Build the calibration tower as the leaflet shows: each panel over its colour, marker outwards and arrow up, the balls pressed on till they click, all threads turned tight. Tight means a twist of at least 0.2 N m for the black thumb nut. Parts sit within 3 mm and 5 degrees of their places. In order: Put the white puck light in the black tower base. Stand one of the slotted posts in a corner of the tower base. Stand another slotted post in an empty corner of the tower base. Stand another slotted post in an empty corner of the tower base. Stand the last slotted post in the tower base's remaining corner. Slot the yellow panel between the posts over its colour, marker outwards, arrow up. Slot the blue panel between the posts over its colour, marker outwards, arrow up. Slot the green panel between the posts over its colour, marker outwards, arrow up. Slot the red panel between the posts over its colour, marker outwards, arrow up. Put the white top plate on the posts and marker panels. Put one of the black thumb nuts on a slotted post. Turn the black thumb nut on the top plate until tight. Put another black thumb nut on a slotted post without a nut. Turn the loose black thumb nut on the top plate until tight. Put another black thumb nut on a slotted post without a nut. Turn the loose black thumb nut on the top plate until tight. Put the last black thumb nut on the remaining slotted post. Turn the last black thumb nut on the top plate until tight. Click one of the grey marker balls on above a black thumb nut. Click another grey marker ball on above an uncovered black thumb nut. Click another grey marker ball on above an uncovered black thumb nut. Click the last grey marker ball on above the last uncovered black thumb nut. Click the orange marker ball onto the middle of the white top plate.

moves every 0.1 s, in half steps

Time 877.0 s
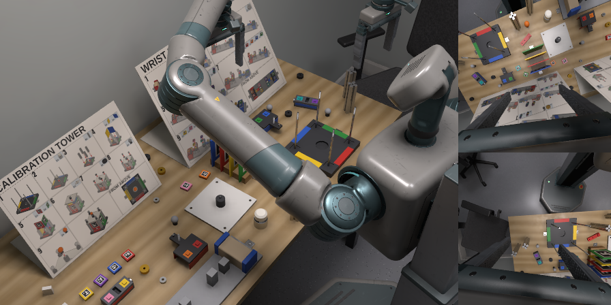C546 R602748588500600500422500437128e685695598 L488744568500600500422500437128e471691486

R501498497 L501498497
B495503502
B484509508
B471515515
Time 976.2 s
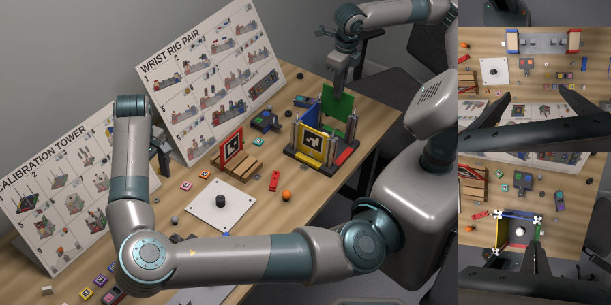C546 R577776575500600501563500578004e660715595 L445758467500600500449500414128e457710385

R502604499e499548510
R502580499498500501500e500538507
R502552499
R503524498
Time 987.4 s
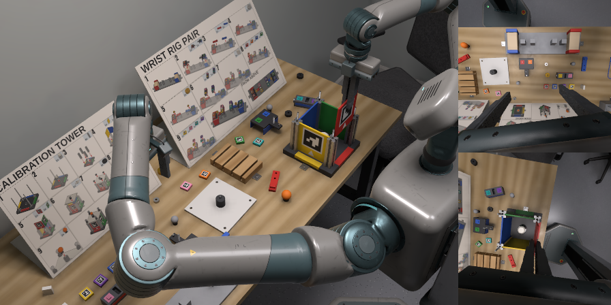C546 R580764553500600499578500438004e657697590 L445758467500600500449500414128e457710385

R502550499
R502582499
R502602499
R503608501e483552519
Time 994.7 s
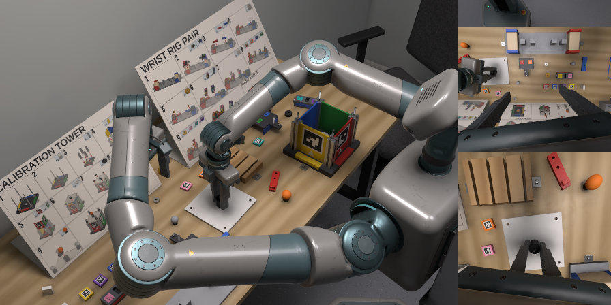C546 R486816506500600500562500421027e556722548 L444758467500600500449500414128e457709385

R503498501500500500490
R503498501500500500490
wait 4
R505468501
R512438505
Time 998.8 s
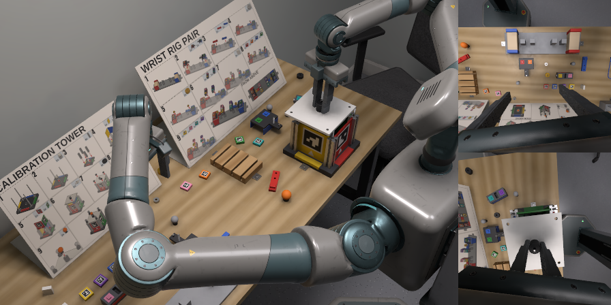C546 R563772559499600500559500419027e642698591 L444758467500600500449500414128e457710385

R530502519
R523500515501500497500
R515498510
R511498507
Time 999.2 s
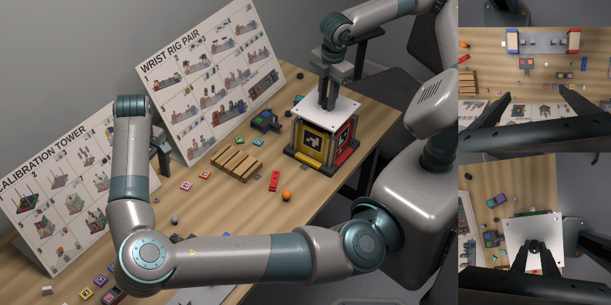C546 R567772562500600500559500419027e647699591 L445758467500600500449500414128e457710385

R508502502
R505508501
R504512500
R502512499
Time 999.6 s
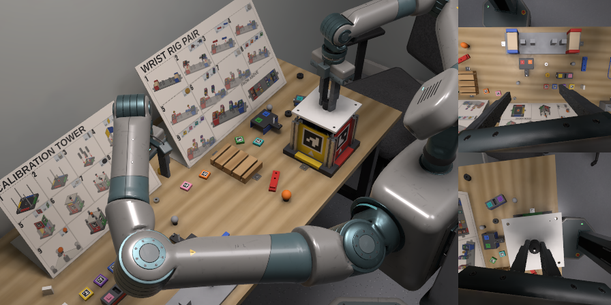C546 R567774563500600500559500419027e647700592 L445758467500600500449500414128e457710385

R502508499
R502504499
hold
hold
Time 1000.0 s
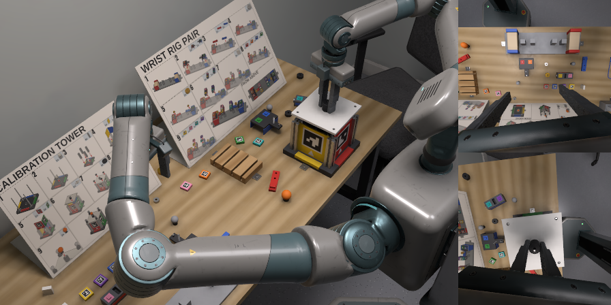C546 R567775563500600500559500419027e647701592 L445758467500600500449500414128e457710385

hold
R502518499
R502538499e494516506
R503544498e494516506
R503536501
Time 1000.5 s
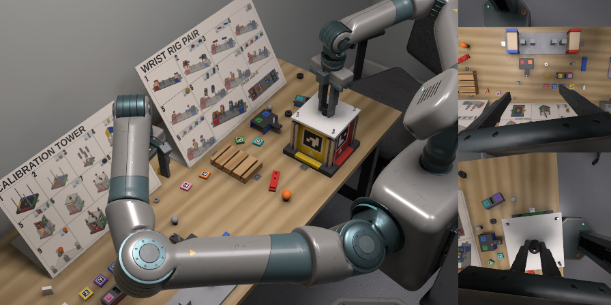C546 R567779563500600500559500419027e646703593 L445758467500600500449500414128e457710385

hold
R503514498498500501500
hold
hold
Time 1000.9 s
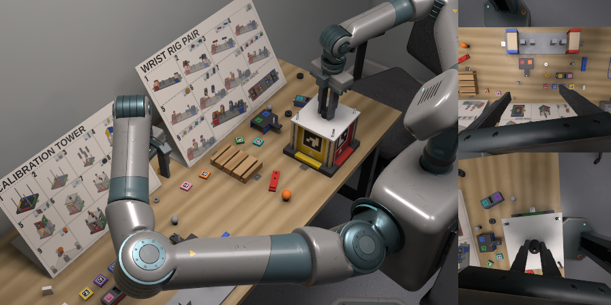C546 R567782562499600500559500419027e647704593 L444758467500600500449500414128e457710385

hold
hold
hold
R503502501502500499515
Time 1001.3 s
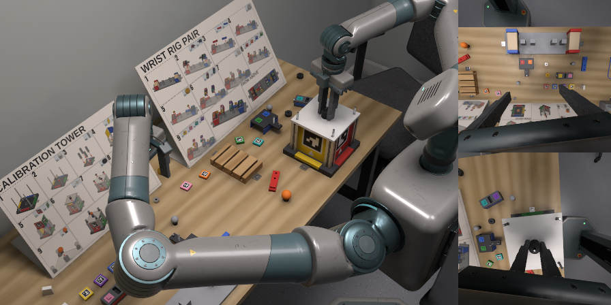C546 R567782563499600499559500419027e647704593 L445758467500600500449500414128e457710385

R503500501
hold
hold
hold
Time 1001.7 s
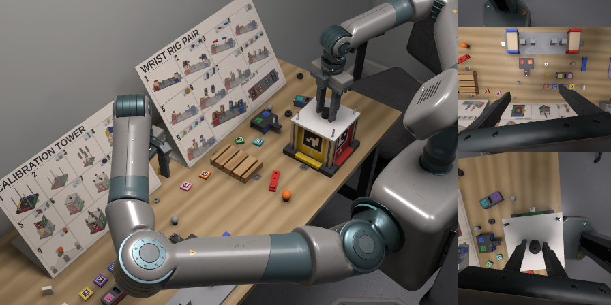C546 R567783563500600500559500419042e647704593 L444758467500600500449500414128e457710385

hold
hold
R502472499
R501442502
R496406509
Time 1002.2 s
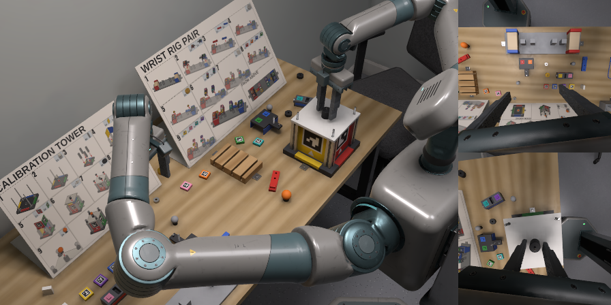C546 R567780563500600500559500419042e647702592 L444758467500600500449500414128e457710385

R491388519500502500500e501454481
R475400547500504500500e488460484
R458428575500508500500e476476491
R448476598500512500500e463502501
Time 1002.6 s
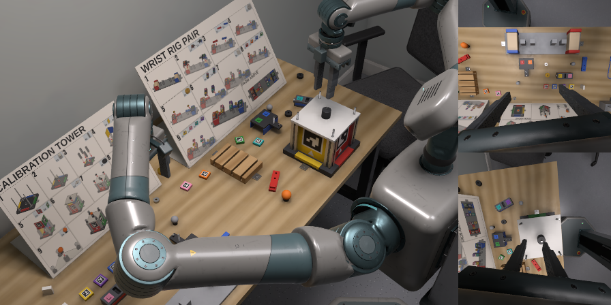C546 R565764568499600500558500418042e647696590 L445757467500600500449500414128e457710385

R444520607502512499497e454524508
R447558603502514499500e450540513
R451582594503514501500e452550517
R456598584503514501500e455556517
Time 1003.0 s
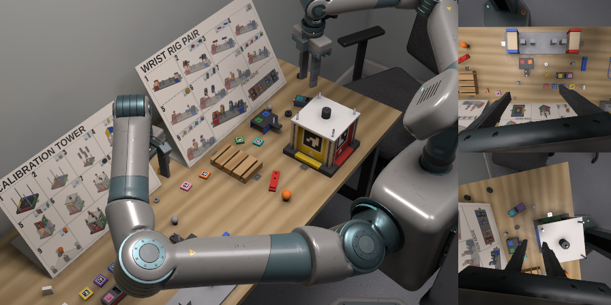C546 R554769587501600499551499414039e639701592 L444758467500600500449500414128e457710385

R461610576503514501500e456560516
R464616570503512501500e455564515
R467620566503512501500e454566513
R471614554501510502500e458564511
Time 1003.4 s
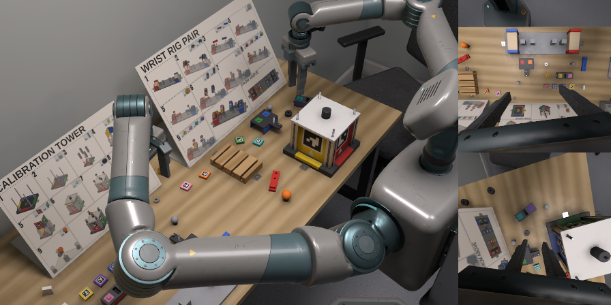C546 R547787599501600499544499410039e632710594 L444758467500600500449500414128e457710385

R477604544501510502500
R487584526
R495564512
R499544503
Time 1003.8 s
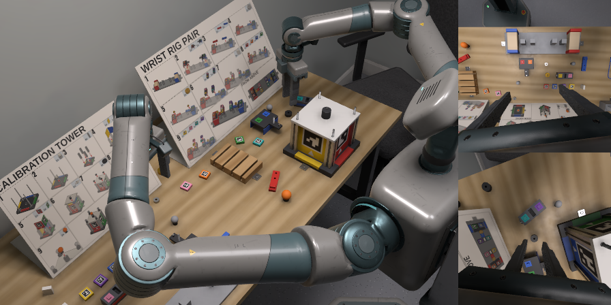C546 R544803605501600499540499408039e627719595 L444758467500600500449500414128e457710385

R503530501
R502518499
R502510499
hold
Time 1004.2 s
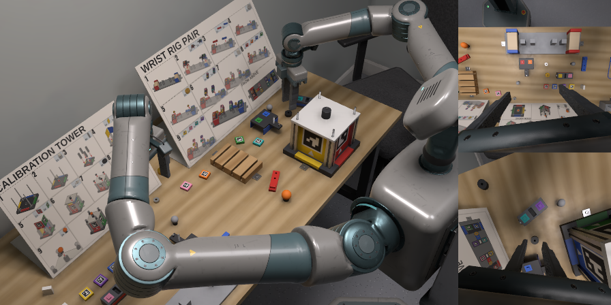C546 R544807605500600500540499408039e627721596 L445758467500600500449500414128e457710385

hold
R502500499
hold
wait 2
R502516499501500502500
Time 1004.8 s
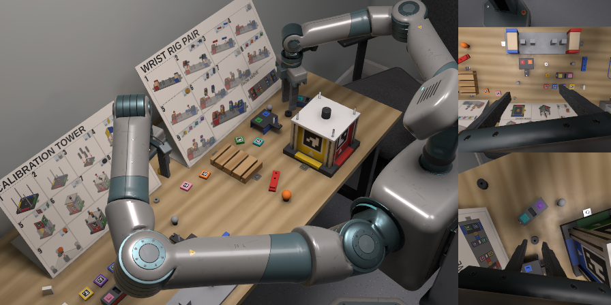C546 R544807605500600500540500408039e627722596 L444758467500600500449500414128e457710385

R503532498
R503546498
R502548499e491520501
R503540501e488516500
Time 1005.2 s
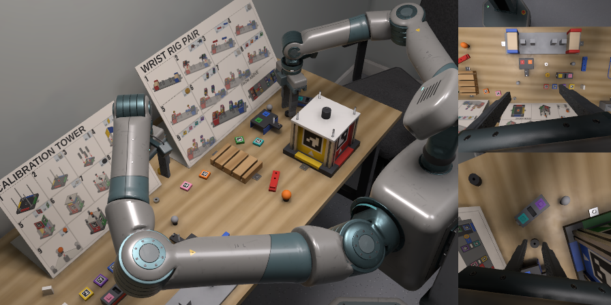C546 R544815605500600500540500408039e627725596 L445758467500600500449500414128e457710385

R503530501e488514500
R502516499e493510500
R502510499e496512500
hold
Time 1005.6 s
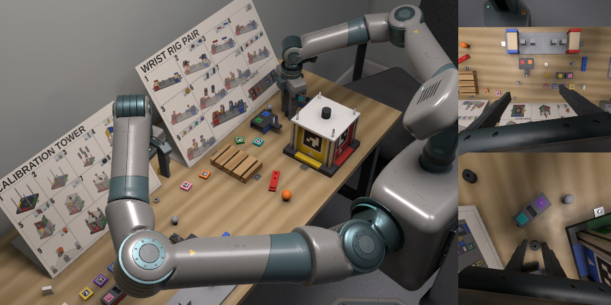C546 R544818605500600500540500408039e626726596 L445758467500600500449500414128e457710385

hold
hold
R502498499500500500461
hold
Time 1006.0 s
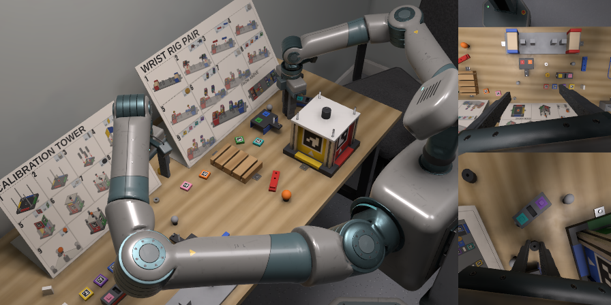C546 R544819605500600500540500408024e626727596 L444758467500600500449500414128e457710385

hold
hold
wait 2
R505472501500480500500
R508442502500462500500
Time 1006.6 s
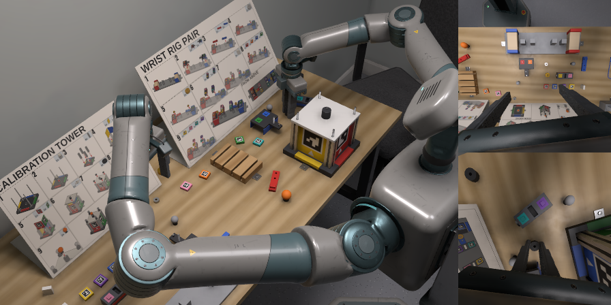C546 R544817605500600500545500411024e626726596 L444758467500600500449500414128e457710385

R511414503501444502500
R513402502500434500500e519458496
R518398499502428499500e516456495
R521394497500428500500e520454495
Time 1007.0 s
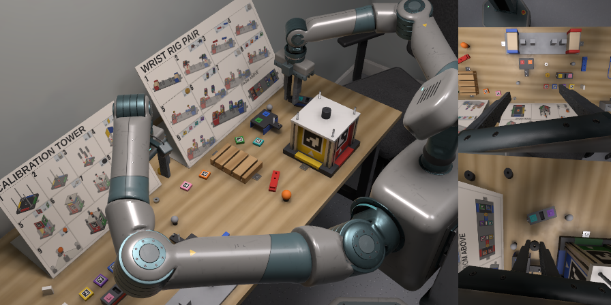C546 R546801605499600501575501434024e630720596 L445758467500600500449500414128e457710385

R526396489500428500500e529456494
R532398483500428500500
R539404475500426500500
R545410466499426498500
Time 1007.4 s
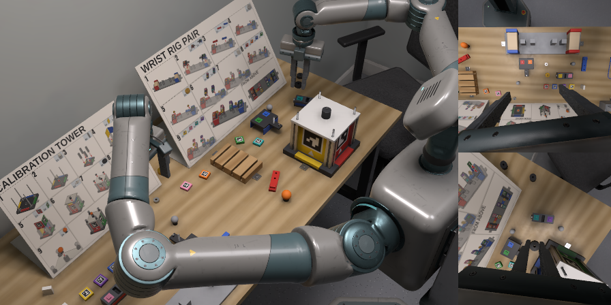C546 R551784602499600501596501472024e636712595 L445758467500600500449500414128e457710385

R554418457499426498500
R560428448499426498500e553474495
R566440443500428500500e557476494
R571452435500428500500
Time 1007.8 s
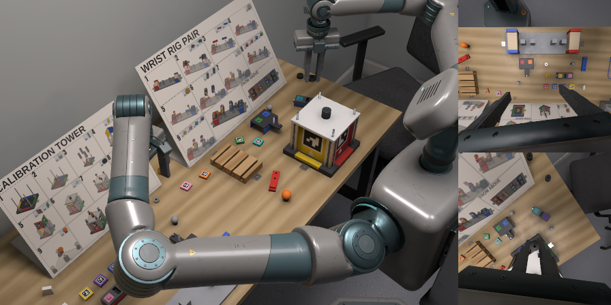C546 R561772594499600501599501514024e646708594 L445758467500600500449500414128e457710385

R575462430499428498500
R576472428499426498500
R575478426499426498500
R575484423499426498500e554502494
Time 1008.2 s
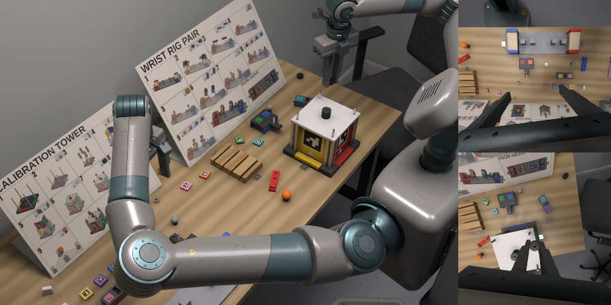C546 R573767582499600501584501555024e657707594 L445758467500600500449500414128e457710385

R575486423499428498500e554504494
R575490423499428498500e552504493
R573498427497430499500e547510493
R567510433497434499500
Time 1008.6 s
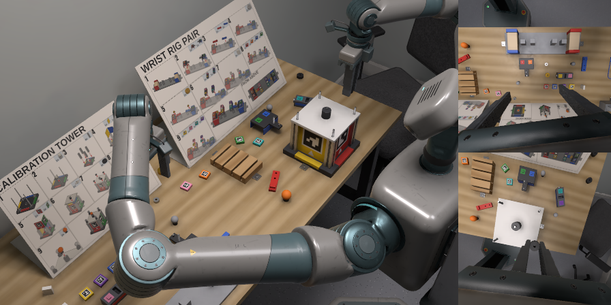C546 R585766569499600501554500584024e666708592 L445758467500600500449500414128e457710385

R547524454497454499500
R524534474
R508534490499492498500
R502526496
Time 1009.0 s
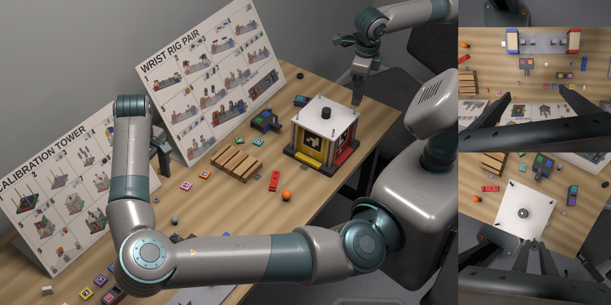C546 R590771565500600500541501591024e670711592 L445758467500600500449500414128e457710385

R502516499
R503510498
hold
R502502499
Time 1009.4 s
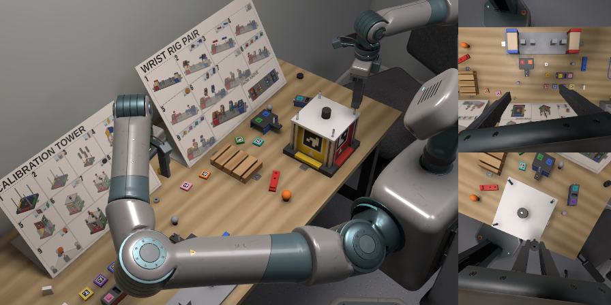C546 R590773565500600500541500591024e670712593 L445758467500600500449500414128e457710385

hold
hold
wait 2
R501502497
R499508498
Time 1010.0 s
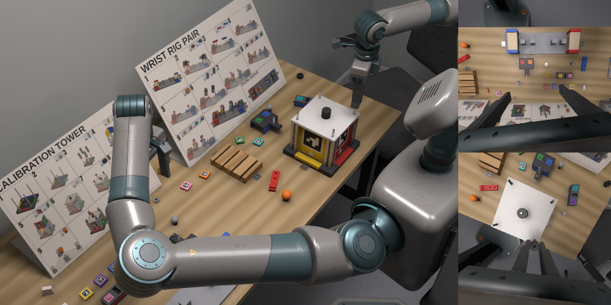C546 R590773565500600500541500591023e670713593 L445758467500600500449500414128e457710385

R499512498
R500514500
R502514499
R502514499
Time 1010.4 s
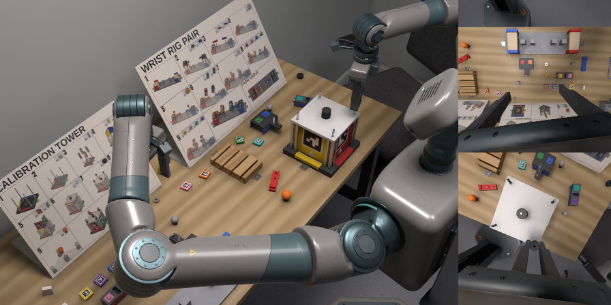C546 R589776565500600500541500591023e670714593 L445758467500600500449500414128e457710385

hold
hold
R502500499
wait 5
R501500497
hold
hold
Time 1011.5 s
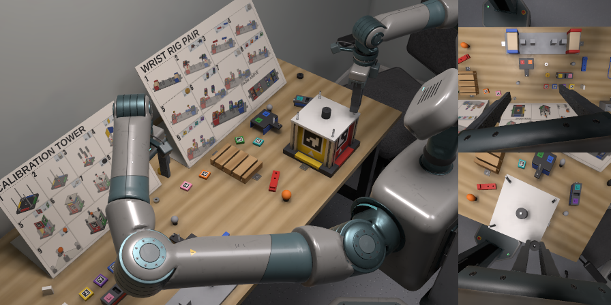C546 R589777565500600500541500591023e669714593 L445758467500600500449500414128e457710385

hold
R499510498
R499520498
R500526500
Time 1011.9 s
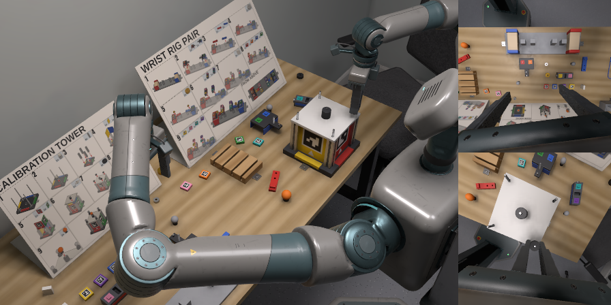C546 R589779565500600500541500591023e669715594 L445757467500600500449500414128e457710385

R500524500500508500500
R501516497500548500500e497496499
R501508497500594500500e499490498
R499502498500628500500e498484497
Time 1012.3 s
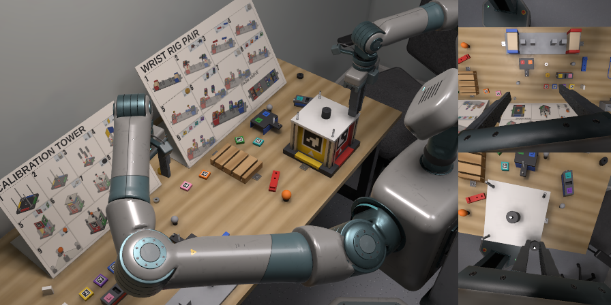C546 R590782565500600500568500574023e669715594 L445757467500600500449500414128e457710385

R499502498500642500500
R499502498500648500500
R499502498500648500500e498482497
R499502498500650500500
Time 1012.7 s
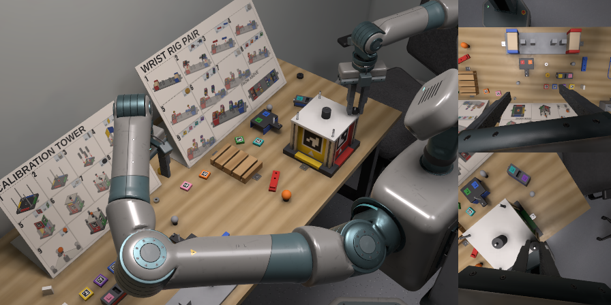C546 R590782565500600500600500498023e670713593 L445757467500600500449500414128e457710385

R499502498500650500500
R501502497500650500500e501486497
R501502497501650502500
R501502497501650502500e500482496
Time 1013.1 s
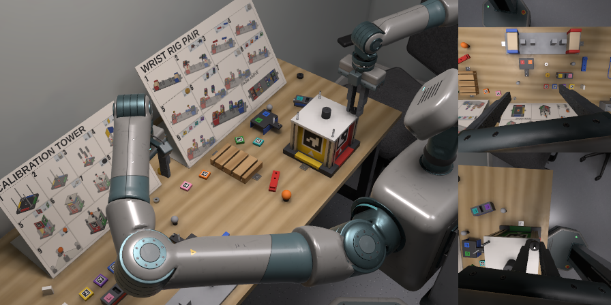C546 R590782565500600500571500430023e670710592 L445758467500600500449500414128e457710385

R501502497501650502500
R501502497500650500500e500480496
R501502497500650500500
R501502497500650500500
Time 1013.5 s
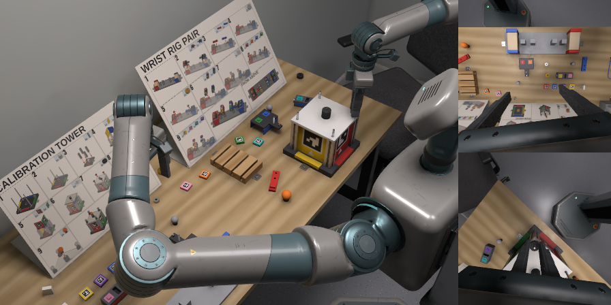C546 R590782565500600500482500402023e670707591 L445758467500600500449500414128e457710385

R501502497501648502500e499480494
R499502498501648502500
R499502498498650501500
R499502498498650501500e496480493
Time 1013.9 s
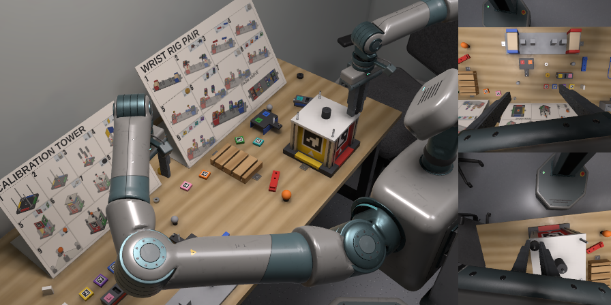C546 R590782565500600500413500450023e670704590 L445758467500600500449500414128e457710385

R499502498499650503500
R499502498501650502500
R499502498501650502500e496478493
R499502498501650502500
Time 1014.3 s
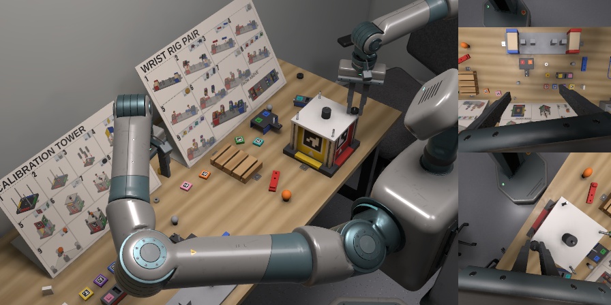C546 R590782565500600500406500534023e669700589 L445757467500600500449500414128e457710385

R499502498501642502500e495476491
R499502498501602502500
hold
hold
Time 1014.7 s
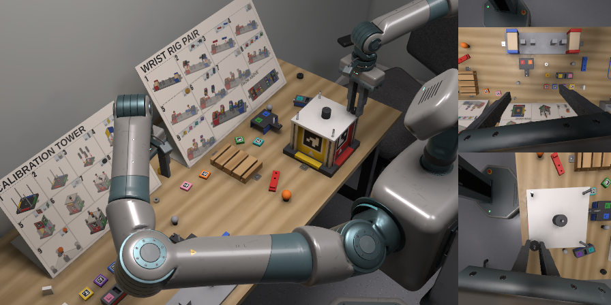C546 R590782565501600500437501577023e669697588 L445758467500600500449500414128e457710385

R499502498501506502500
hold
hold
R499502498501454502511
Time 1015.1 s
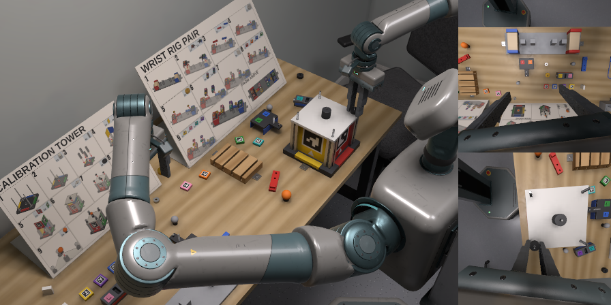C546 R590782565501600500438500578023e669697588 L445757467500600500449500414128e457710385

R499502498501406502500e500516507
R501500497501372502500
R503498498500360500500
R503498498500358500500e501522509
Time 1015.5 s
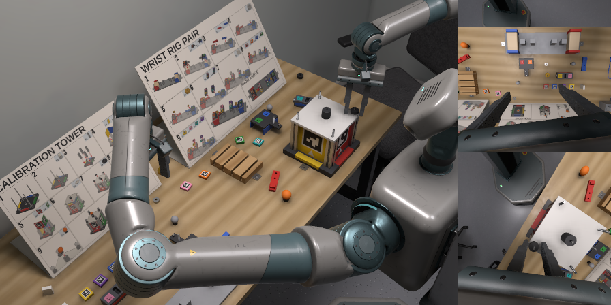C546 R589782565500600500401500517034e669700589 L444758467500600500449500414128e457710385

R503500501500356500500
R500498500500356500500e498518508
R502498499500356500500
R502498499500354500500
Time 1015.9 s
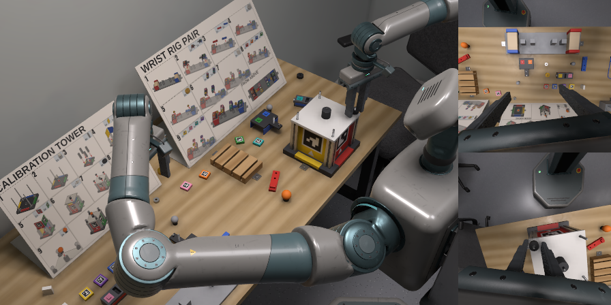C546 R589782565500600500422500438034e670704590 L445758467500600500449500414128e457710385

R502500499500354500500e497518506
R502500499502356499500
R502500499502356499500
R502498499500356500500e500518507
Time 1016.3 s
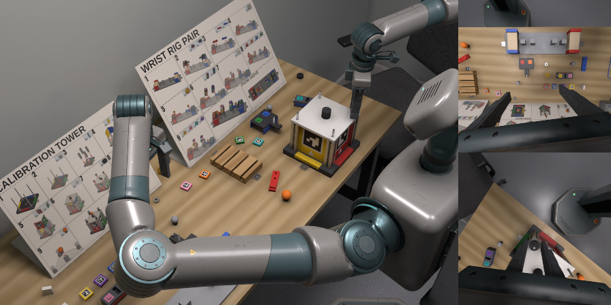C546 R589782565500600500484500401034e670707591 L445758467500600500449500414128e457710385

R502498499500354500500
R503498501500356500500e499516505
R502500499501356502500
R502500499500356500500e499516505
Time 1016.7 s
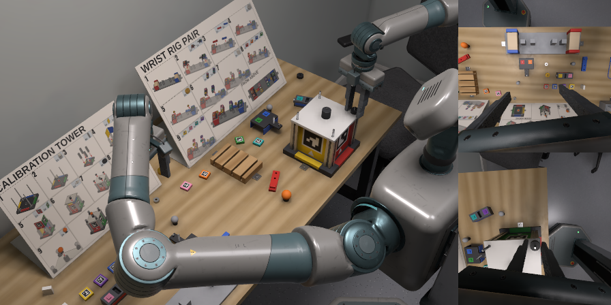C546 R589782565500600500571500430034e670710592 L445758467500600500449500414128e457710385

R503500498500354500500
R502498499500354500500
R502498499500356500500e496514505
R502498499501356502500
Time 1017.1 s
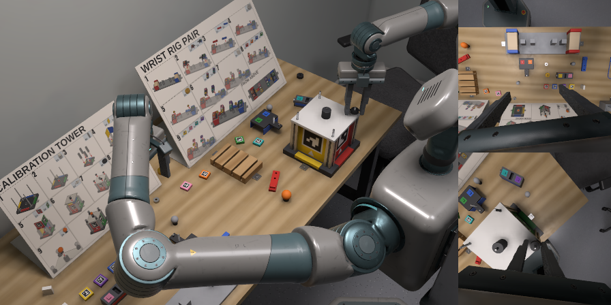C546 R589782565500600500600500496034e669713593 L445758467500600500449500414128e457710385

R502498499501356502500
R502500499500356500500e496514505
R502500499500356500500
R502498499500354500500
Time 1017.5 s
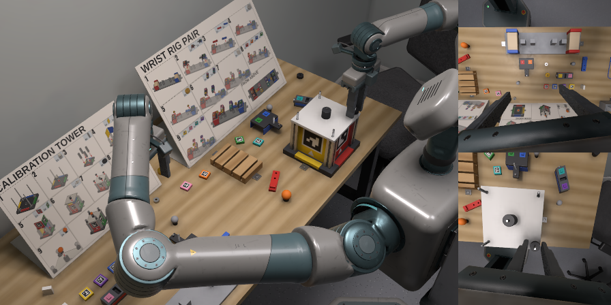C546 R589782565500600500561500579034e669715594 L445758467500600500449500414128e457710385

R502498499500370500479e498510504
R502498499500448500500
R501500497501540502500
R501500497500606500500
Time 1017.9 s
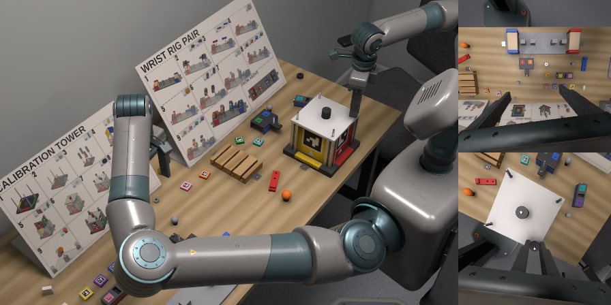C546 R589782565500600500535500594025e669716594 L445758467500600500449500414128e457710385

R501500497500634500500e499488498
R501500497500644500500
R501500497500646500500e501484497
R501498497500646500500
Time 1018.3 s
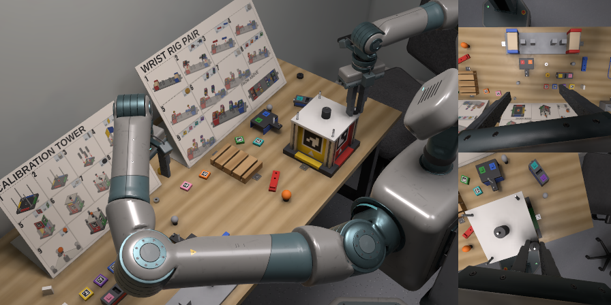C546 R589782565500600500595500530025e669714593 L445758467500600500449500414128e457710385

R501498497500646500500e498484497
R500498496501646502500
R500498496501646502500e500480496
R500498496500646500500
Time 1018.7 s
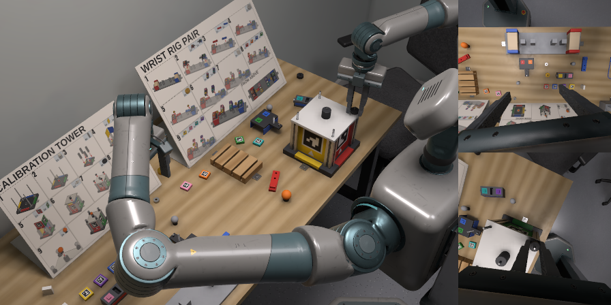C546 R590782565500600500586500449025e670712593 L445758467500600500449500414128e457710385

R498498497498646501500e499478494
R498498497499648503500
R498498497501648502500
R498498497501648502500e497480495
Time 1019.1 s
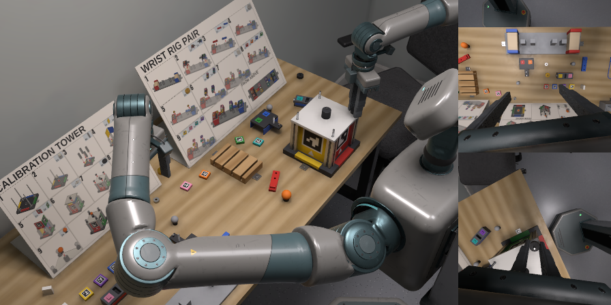C546 R590782565500600500519500402025e670709592 L445758467500600500449500414128e457710385

R499498498501646502500
R499498498501646502500
R499498498501646502500e497482495
R499498498501646502500
